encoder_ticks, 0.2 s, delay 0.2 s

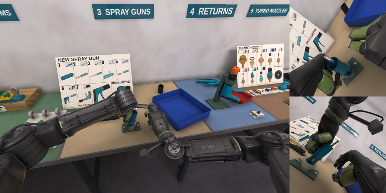R joints 60 47 -94 120 -34 -69 101, 538 -125 833, 78 10 -62, 61 9 79, 18, tips 15 30 124, 23 63 125, 7 63 125, -10 40 66, -22 39 60. L joints 77 9 -79 84 42 -91 58, 548 -13 822, -4 21 -98, -99 15 7, 0, tips 17 -39 106, 19 -52 108, 7 -45 64, -10 -42 57, -22 -41 52. Torso joints 298. Base. Head -11 35. Camera 109 -19 1283, 80 -16 -58, -20 -98 0
2733,2587,981,3411,1659,1261,3201,18,15,30,124,23,63,125,7,63,125,-10,40,66,-22,39,60,2928,2153,1150,3009,2530,1013,2707,0,17,-39,106,19,-52,108,7,-45,64,-10,-42,57,-22,-41,52,298,0,0,2048,1918,2452

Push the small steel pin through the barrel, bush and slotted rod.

2733,2587,981,3411,1659,1261,3201,18,15,30,124,24,63,125,7,64,125,-10,40,66,-22,39,60,2929,2168,1157,3006,2562,1057,2615,0,17,-43,104,20,-48,105,7,-45,64,-10,-42,57,-22,-42,52,298,0,0,2048,1919,2452
